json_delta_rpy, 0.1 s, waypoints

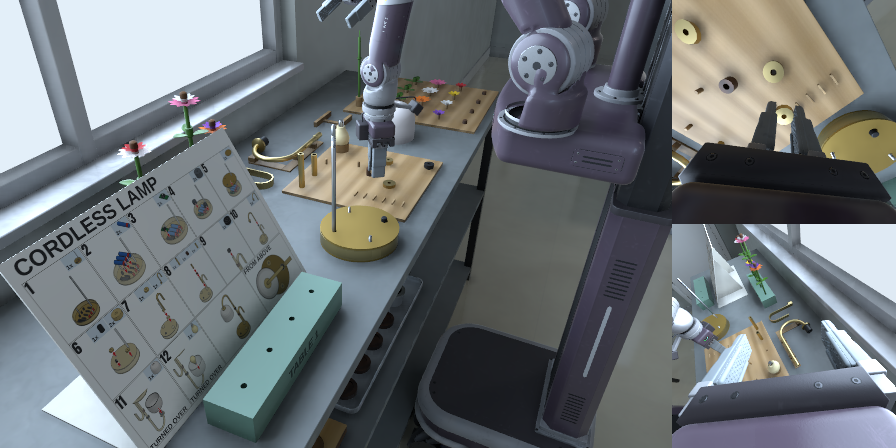R 605 -146 1122, 29 82 -49, 94 -34 -1, 94. L 382 105 868, 0 0 -100, -60 80 0, 22. Base. Camera -8 1106 1421, 37 -75 -55, -90 -44 0

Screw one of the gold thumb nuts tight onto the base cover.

{"right": {"position": {"x": 0.5, "y": 1.0, "z": -0.1}, "rotation": {"roll": 0.2, "pitch": 0.2, "yaw": 0.2}}, "left": {"position": {"x": -28.6, "y": 44.0, "z": 8.3}, "rotation": {"roll": 0.1, "pitch": 0.0, "yaw": 22.0}, "grip": 0.18}, "base": {"forward": 0.5, "left": 0.3, "turn_left": 0.0}}
